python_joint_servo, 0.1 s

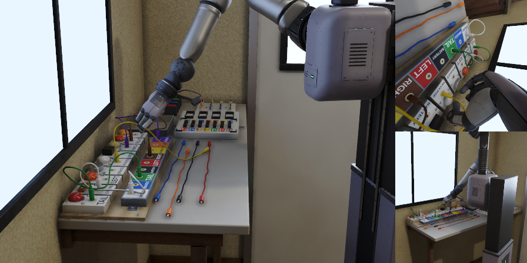R joints 133 42 6 113 -11 14 -102, 514 -247 116, 44 -38 -81, 48 86 -14, 10, tips 15 24 90, 15 56 91, 5 36 62, -8 34 56. Torso joints 828. Base. Camera 586 1248 543, -14 -95 -28, -99 15 0
arm.servo_j([2.317, 0.737, 0.100, 1.967, -0.185, 0.238, -1.781])
arm.gripper.move(0.010)
arm.move_thumb(0.015, 0.024, 0.090)
arm.move_index(0.015, 0.056, 0.091)
arm.move_middle(0.005, 0.036, 0.062)
arm.move_ring(-0.008, 0.034, 0.056)
torso.move(0.828)
base.move(0.000, 0.000, 0.000)

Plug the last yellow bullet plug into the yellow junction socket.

arm.servo_j([2.373, 0.790, 0.031, 1.858, -0.300, -0.249, -1.878])
arm.move_thumb(0.015, 0.023, 0.090)
